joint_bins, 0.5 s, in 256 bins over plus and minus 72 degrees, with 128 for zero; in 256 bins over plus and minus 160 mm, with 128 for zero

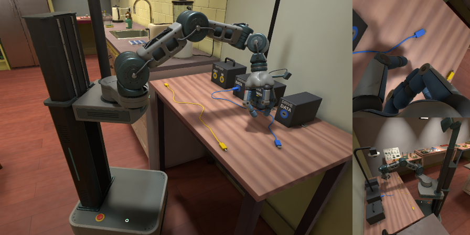R joints 48 -73 51 61 55 59 137, 660 -81 82, 13 -40 -91, -95 -31 0, 30, tips 0 -25 158, -23 0 94, 0 24 158, 16 0 122. Torso joints 573. Base. Camera 405 -829 482, -9 86 -51, 99 11 1

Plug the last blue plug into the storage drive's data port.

95 178 144 114 147 128 129 47 128 128 128 128 128 128 128 128 128 128 128 128 128 128 128 128
